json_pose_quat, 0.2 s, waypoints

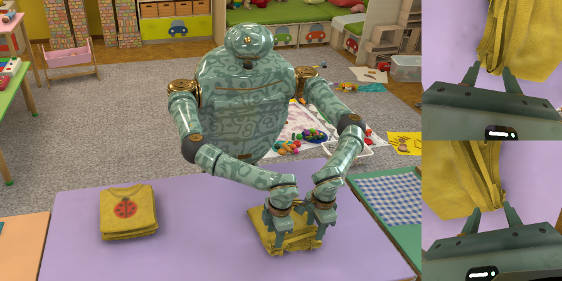R 634 -56 798, -8 0 -100, 100 0 -8, 50. L 634 76 795, -8 0 -100, -100 -1 8, 50. Base. Camera 1376 -425 1683, -81 19 -55, 23 97 -1
{"right": {"position": [0.634, -0.056, 0.798], "rotation": [0.030, -0.707, -0.707, 0.027], "gripper": 0.050}, "left": {"position": [0.634, 0.076, 0.795], "rotation": [0.028, 0.709, -0.704, -0.029], "gripper": 0.050}, "base": [0.000, 0.000, 0.000]}

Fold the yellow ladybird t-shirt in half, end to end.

{"right": {"position": [0.626, -0.057, 0.793], "rotation": [0.021, -0.707, -0.707, 0.012]}, "left": {"position": [0.623, 0.076, 0.792], "rotation": [0.017, 0.710, -0.704, -0.017]}}
